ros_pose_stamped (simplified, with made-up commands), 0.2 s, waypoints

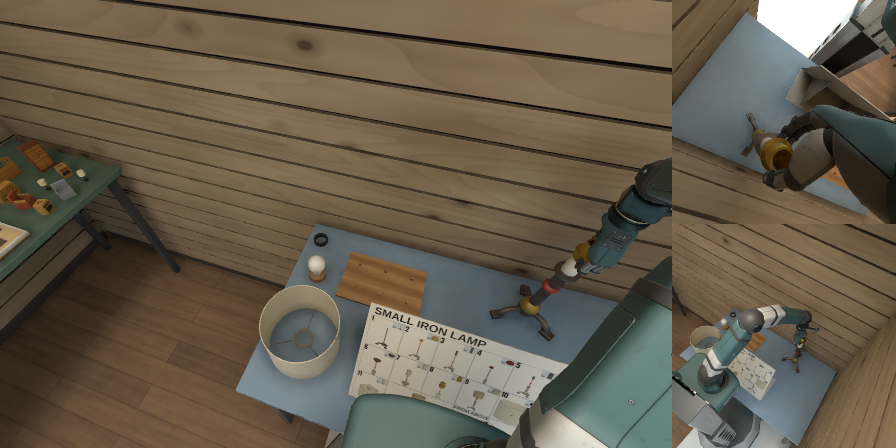R 587 -229 1090, 58 -14 -81, -78 19 -59, 47, tips 14 15 124, 24 76 125, 7 78 125. Base. Camera 12 197 1693, 60 20 -78, 32 -95 0
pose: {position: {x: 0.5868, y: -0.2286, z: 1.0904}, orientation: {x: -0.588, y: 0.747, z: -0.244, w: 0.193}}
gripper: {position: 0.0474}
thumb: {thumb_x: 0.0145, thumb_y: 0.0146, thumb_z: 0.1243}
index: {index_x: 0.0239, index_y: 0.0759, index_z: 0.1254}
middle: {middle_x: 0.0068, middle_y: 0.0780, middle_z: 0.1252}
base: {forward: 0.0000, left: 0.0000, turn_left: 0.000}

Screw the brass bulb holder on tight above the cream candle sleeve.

pose: {position: {x: 0.5872, y: -0.2284, z: 1.0904}, orientation: {x: -0.587, y: 0.745, z: -0.249, w: 0.195}}
gripper: {position: 0.0500}
thumb: {thumb_x: 0.0143, thumb_y: 0.0123, thumb_z: 0.1243}
index: {index_x: 0.0242, index_y: 0.0781, index_z: 0.1253}
middle: {middle_x: 0.0067, middle_y: 0.0801, middle_z: 0.1253}
base: {forward: 0.0001, left: 0.0000, turn_left: 0.000}
